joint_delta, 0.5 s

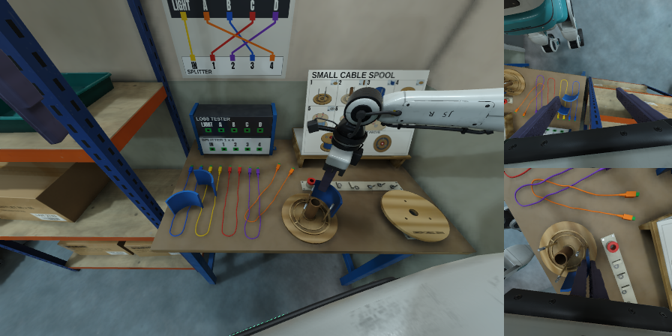R joints 116 67 -123 115 -85 78 2, 400 -329 101, 0 0 -100, 68 -73 0, 6. L joints 153 41 -120 95 -45 102 -133, 380 230 404, 0 0 -100, 0 100 0, 128. Torso joints 368. Base. Camera 148 -22 518, 67 -19 -72, -28 -96 0

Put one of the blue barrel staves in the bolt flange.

R487491497504489487518494 B500500500
